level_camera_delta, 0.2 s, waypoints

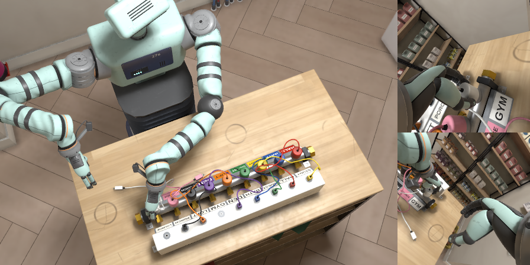R -403 1297 414, 0 100 0, 37 0 -93, 53, tips 13 6 104, 20 72 105, 6 72 105. L -219 1469 345, -1 100 0, 15 0 99, 32, tips 11 -15 104, 21 -59 106, 5 -60 106. Base. Camera 1572, -4 92 39, 100 4 0

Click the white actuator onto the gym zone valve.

R500500500500500500501t500500500i500500500 L500498500500500500507t500505500i499493500m500494500 B500500500
